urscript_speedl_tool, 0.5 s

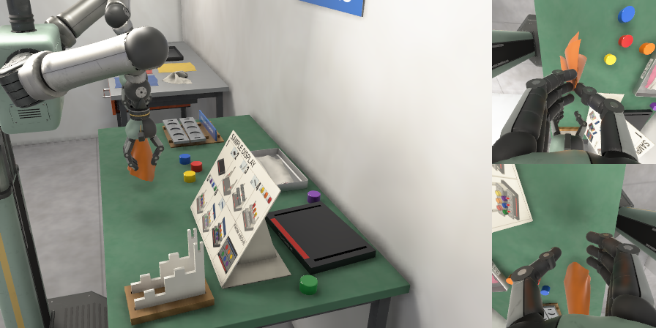R -315 616 1317, 0 100 -1, -96 -1 -29, 40, tips 0 -30 145, 23 27 147, 0 28 147, -23 28 147. L -368 507 1504, 1 100 0, 96 0 29, 0, tips 0 9 143, 23 -5 145, 0 -8 146, -23 -5 145. Base. Camera 1617, 0 43 90, 100 -1 0

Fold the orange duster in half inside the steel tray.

speedl(in_tool([-0.006, -0.015, -0.010, 0.00, -0.10, 0.02]), a=5) # right
rq_move(163) # right
set_thumb([0.000, -0.006, 0.000]) # right
set_index([0.000, 0.007, 0.000]) # right
set_middle([0.000, 0.006, 0.000]) # right
set_ring([0.000, 0.005, 0.000]) # right
speedl(in_tool([0.007, 0.015, -0.015, 0.00, 0.00, -0.25]), a=5) # left
rq_move(255) # left
set_thumb([0.000, 0.000, 0.000]) # left
set_index([0.000, 0.000, 0.000]) # left
set_middle([0.000, 0.000, 0.000]) # left
set_ring([0.000, 0.000, 0.000]) # left
set_base([0.000, 0.000, 0.000])
